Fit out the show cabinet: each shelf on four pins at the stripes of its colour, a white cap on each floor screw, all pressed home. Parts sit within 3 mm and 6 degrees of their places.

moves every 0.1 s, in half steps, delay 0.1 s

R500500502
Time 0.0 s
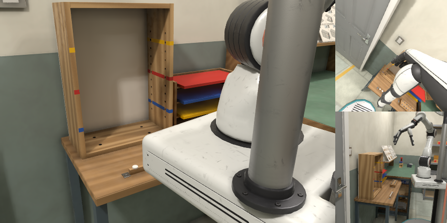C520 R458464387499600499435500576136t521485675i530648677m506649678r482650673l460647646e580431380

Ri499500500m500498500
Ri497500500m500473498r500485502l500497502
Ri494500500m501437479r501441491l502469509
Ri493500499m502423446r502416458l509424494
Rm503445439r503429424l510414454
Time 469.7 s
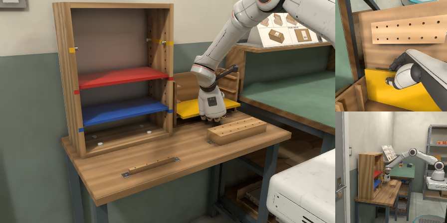C520 R558603549522537590515590459011t522555677i530590679m506584678r482580673l461594655e567490430

Rt504537483i499476492m500486495r501494498
R502496496502500501500t505541480i499476491m501486494l500498500
R503492497512502503500i499476491
R504488495521502507500r501496498l500498500
R505482489525500508500
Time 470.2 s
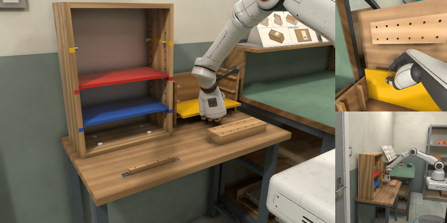C520 R559603549522532592514592464006t522556676i530586678m506582678r482579673l461592655e567489429

R506478485525500508500i498479492r501495498l500498500
R509478480523500508500
R512478477517498505500i498483494
R516476472509498504500t507542479r501493497l501498500
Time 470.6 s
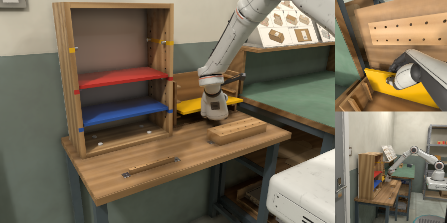C520 R560599547521518596510597479006t520555676i530583677m506581677r482580673l461590655e568483426

R520474467504500502500
R525474463498500499500
R526474459493500497500
R528474455493502497500
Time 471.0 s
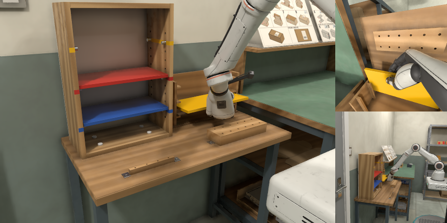C520 R565593539519517597511598481006t520556676i529583677m506582677r482581673l462589655e570475422

R529476452494502498500
R532480451496502498500
R533482449
R534484445
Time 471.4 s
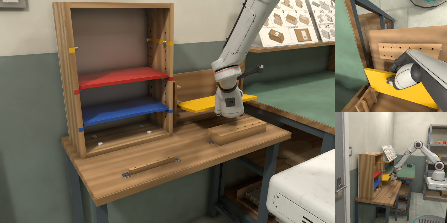C520 R571590528520521596513596477006t520556676i529583677m506582677r482581673l462589655e574466416

R538486442
R540484437
R536482431
R516470422501504498500
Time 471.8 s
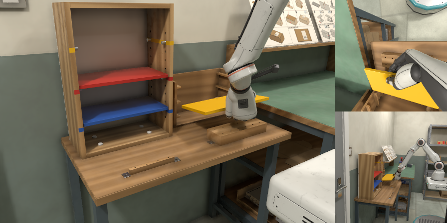C520 R579587515520521596513596477006t520556676i529583677m506582677r482581673l462589655e578459409

R492456418501506498500
R467444420503506499500
R452442429
R438442436506504502500
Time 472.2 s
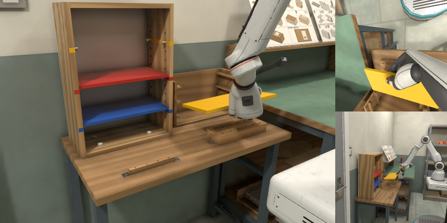C520 R576578497523520595514596476006t521556676i529583677m506582677r482581673l462589655e579449396

R434444441507504505500
R430442444506502507500
R429442448506500507500
R427442451506500507500t508541479i500484494m500488495r501492496l500499500
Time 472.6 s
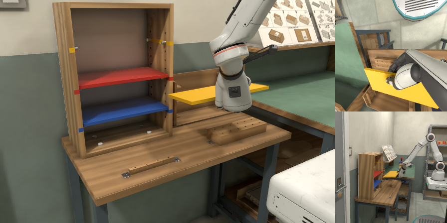C520 R562566484524518595512597479006t520556676i529583677m506582677r482581673l462589655e578443382

R427440451506502507500
R427440451505502509500
R425440451504500511500
R427440451504500511500
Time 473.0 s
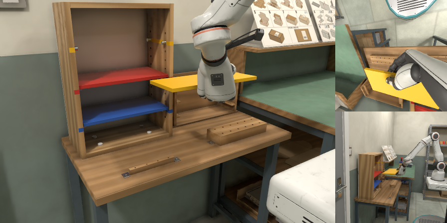C520 R546554473523517596507598481005t521556676i530583677m506582677r483580672l462588655e580440372

R427438451506498511500
R429438452504498511500
R427436451504498511500
R427436451504500511500
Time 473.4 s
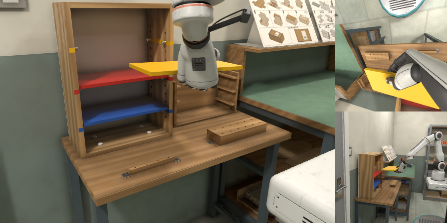C520 R531541462521517596501598483005t521556676i530583677m506582677r483580672l462588655e583438365

R427436451503500512500
R426434453503498512500
R428434454503498512500
R430438461503498512500
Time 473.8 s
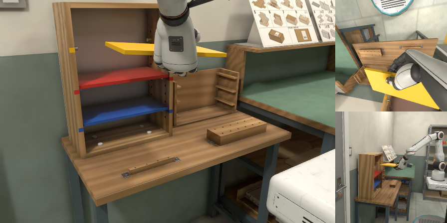C520 R515528452520517597494599484005t521556676i530583677m506582677r483580672l462588655e584438361

R433442469502498512500
R443456486502500512500
R455470504502500510500
R473484512
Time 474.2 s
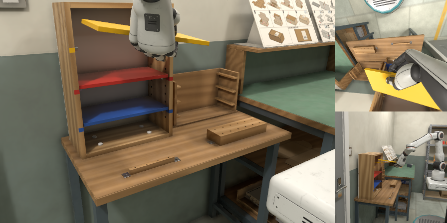C520 R502517447518518597487598484005t521556676i530583677m506582677r483580672l462588655e582438361

R488492512
R497496507
Rt508542480i499485495r500493497l500499500
hold
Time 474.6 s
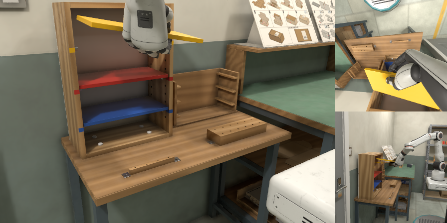C520 R499516449518518597486598485005t521556676i530583677m506582677r483580672l462588655e579439362

hold
R502496501
hold
hold
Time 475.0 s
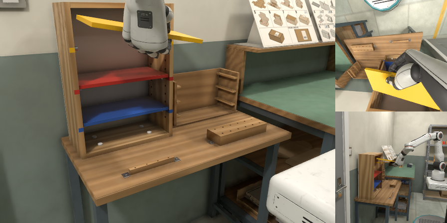C520 R498516449518517597487598485005t521556676i530584677m506582677r482580672l461587655e579439362

hold
R503496499503500503500
hold
hold
hold
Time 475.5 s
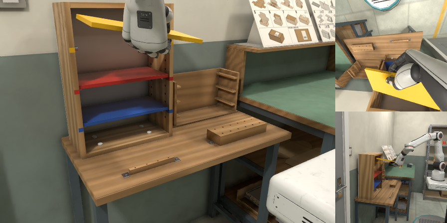C520 R498516449518517597486598486005t521556676i530584677m506582677r482580672l461587655e579439362

hold
R504498500
hold
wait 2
R501494507489494500500
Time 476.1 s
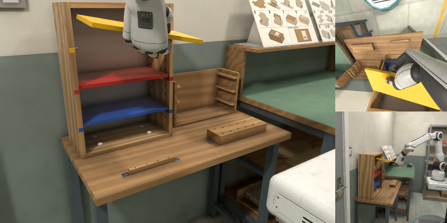C520 R499516449518517597486598486005t521556676i530584677m506582677r482580672l461587655e579439362

R499492513482490497500
R497492518487494499500
R491496520
R487498525
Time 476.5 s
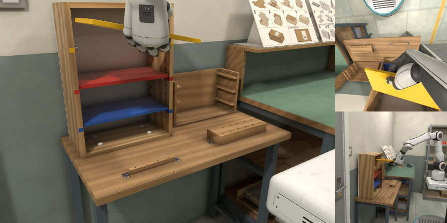C520 R498516451513525596489597476005t521556676i530584677m505582677r482580672l462587655e579439363

R485498530
R478500541503500499500
R472504551504500495500
R465510561508500492500
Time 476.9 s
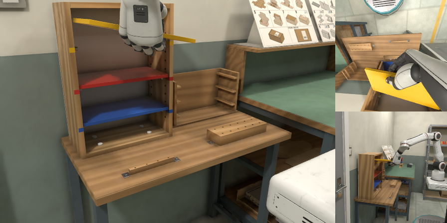C520 R493517458514525596490597476005t521556676i530584677m505582677r482580672l462587655e573441366

R461514566511498489500
R459516570512498488500
R458516571511498489500
R461514566508498491500
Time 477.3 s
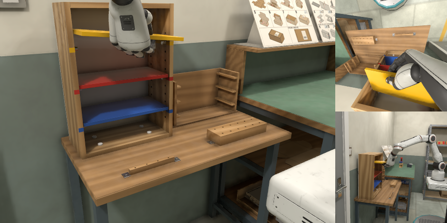C520 R485520473516518597500598481006t521556676i530584677m505582677r482580672l461587655e558449375

R465510561507498494500
R472504551
R478500541
R485500526
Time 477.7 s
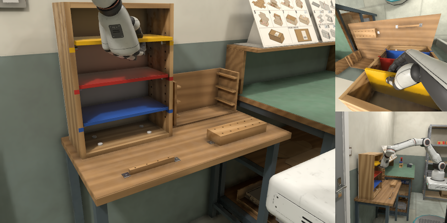C520 R476523487517514597506599485006t521556676i530584677m505582677r482580672l461587655e547459383

R491502516
R497502507
R501504503
R503502499
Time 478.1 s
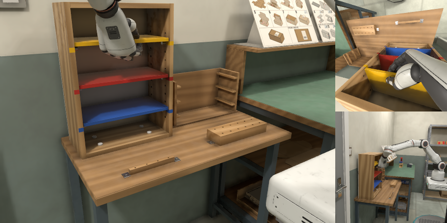C520 R474524491517514598506599485006t521556676i530584677m505582677r482580672l461587655e544463385

R503504499
hold
hold
R503496499501500503500
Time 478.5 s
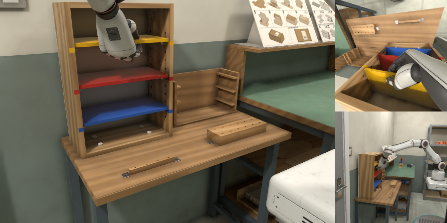C520 R474525491517513598505599486006t521556676i530583677m505582677r482580672l461587655e544463385

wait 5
Rt509542479i499486495r501492496l500499500
hold
Rt508540481m501489496
R503498499500500500500t504520493i500493498m500495498r501496499
Rt500499500i501500500m499500500r500500501l500501500
Ri500501500m500501500r500501500l500502500
Rt500499500i500502500m500502500r500502500l500503500
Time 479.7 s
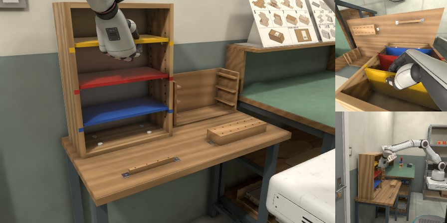C520 R474525491517513598506599486007t521554677i530584677m505582678r482580672l461586655e544463385

Rt500499500i499502500m501502500r500503499l500503500
Rt500498500i500503500m500503500r500504500l500504500
Rt500487499i500510500m500509500r500509500l500509500
Rt500488500m500508500r500509501
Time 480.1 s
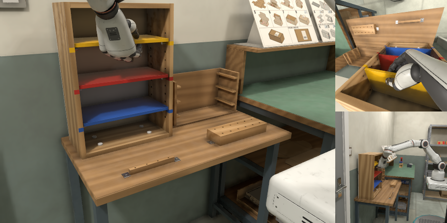C520 R473525491517513598505599486012t521552677i530587677m506585678r482584672l461590655e544463385

Rt500491500i500505501m500505500l500504500
Ri500500501l500499500
R503500497i500497500
R504502495i500497500l500499500
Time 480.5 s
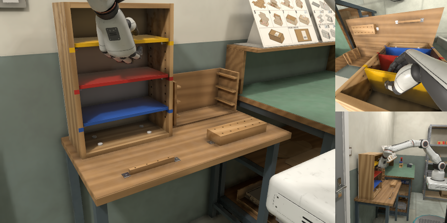C520 R474525491517513598505599486031t521541677i530595678m506592678r482592673l461596655e544463385

R510502487
R517500475498500499500
R526498459
R533496449i500501500m500501500r501501500l500501500
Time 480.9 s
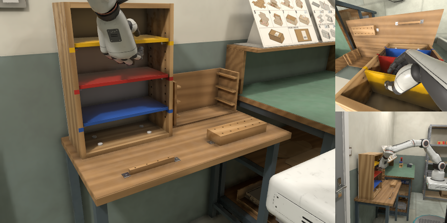C520 R475526488517513598506599486030t521540677i530592678m506592678r482593673l461595655e546461384

R542496438t500494500i500506500m500506500r501507500l500507500
R546498428t500493500i500508500m500507500r500508500l500508500
R548498425i500506500m500506500
R546498428500502500500
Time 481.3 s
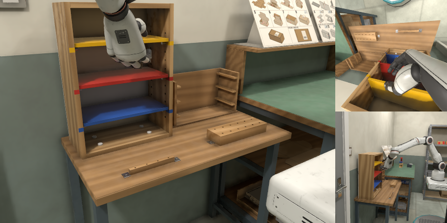C520 R483525475516513598506599486040t521536677i530597678m505597678r482598673l461601655e554452376

R541496439
R531498452
R522498468
R514498482
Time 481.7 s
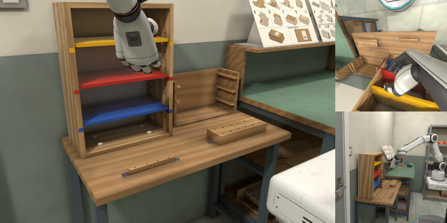C520 R491525461516513598506599486045t521534677i530600678m505600678r482601673l461603655e562446369

R508498492
hold
hold
hold
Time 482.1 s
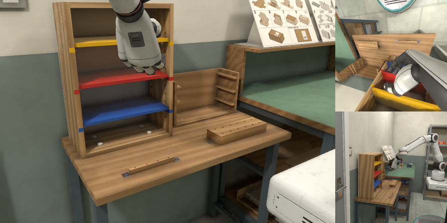C520 R493525459517513598506599486045t521534677i530600678m505600678r482601673l461603655e564445368

hold
hold
hold
hold
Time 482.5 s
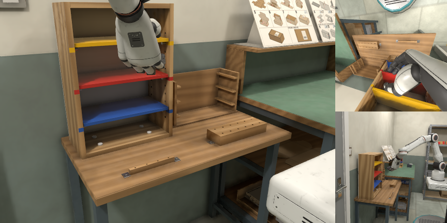C520 R493526459517513598506599485045t521534677i530600678m505600678r482601673l461603655e564445368

hold
hold
hold
hold
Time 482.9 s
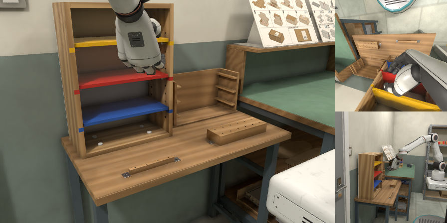C520 R493526459517513598506599485045t521534677i530600678m505600678r482601673l461603655e564445368

done
